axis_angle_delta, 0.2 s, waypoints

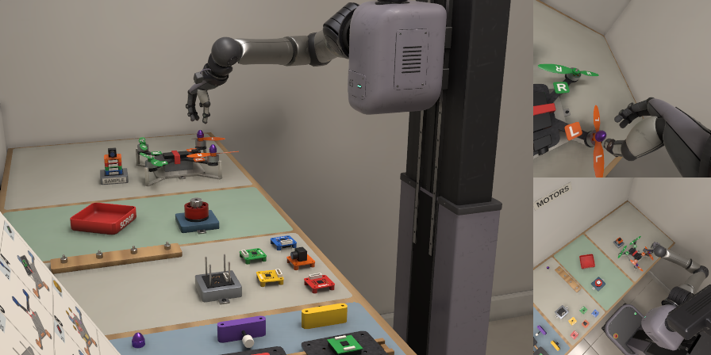R 370 -411 115, 0 0 -100, 42 -91 0, 29, tips 13 19 104, 20 60 106, 5 60 105, -8 33 55. Base. Camera 722 1318 523, -28 -91 -31, -96 29 -1

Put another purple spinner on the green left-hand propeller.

position: 0.0 0.0 2.6; rotation: -0.11 0.97 -0.21 0.1; gripper: 2.9; thumb: 0.0 0.0 0.0; index: 0.0 0.0 0.0; middle: 0.0 0.0 0.0; ring: 0.0 0.0 0.0
base: 0.0 0.1 0.0
